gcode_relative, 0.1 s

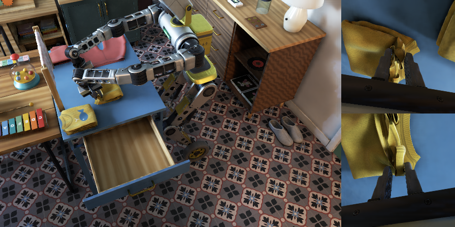R 548 -33 832, -30 26 -92, 95 8 -29, 23. L 544 75 833, -28 -18 -94, 96 1 -29, 23. Base. Camera 569 1227 1949, -24 -61 -76, -93 36 0

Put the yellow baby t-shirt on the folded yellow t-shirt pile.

T1 G91 G1 X3.9 Y-0.1 Z1.3 A-0.1 B-0.9 C0.1 S28.0
T2 G91 G1 X3.6 Y0.4 Z1.1 A0.2 B-1.0 C0.0 S28.3
